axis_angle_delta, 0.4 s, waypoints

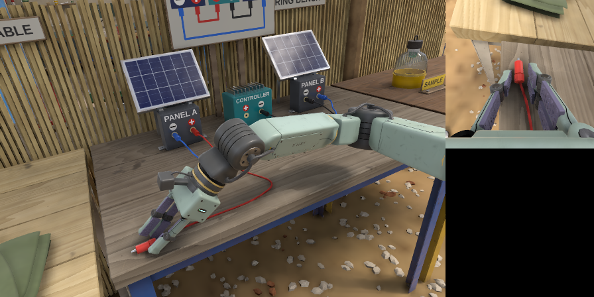R 588 412 25, 20 70 -69, 97 -5 23, 28. Base. Camera 142 442 412, 82 -35 -45, -44 -90 -10

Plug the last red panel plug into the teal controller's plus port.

position: 0.0 0.1 0.0; rotation: 0.35 -0.30 0.89 0.2; gripper: 0.0
base: 0.0 0.0 0.0
